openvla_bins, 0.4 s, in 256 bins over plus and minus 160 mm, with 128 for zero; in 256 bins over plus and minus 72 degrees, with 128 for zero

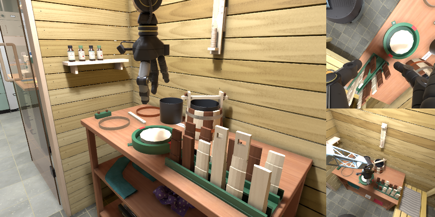R -43 -57 654, 1 93 37, 22 -37 90, 77, tips 0 -58 176, 30 125 157, 0 42 178, -30 125 157. Camera 1191, 0 -95 -31

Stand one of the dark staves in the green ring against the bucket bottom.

178 145 94 129 172 142 75 128 138 128 128 128 128 128 116 128 128 128 128
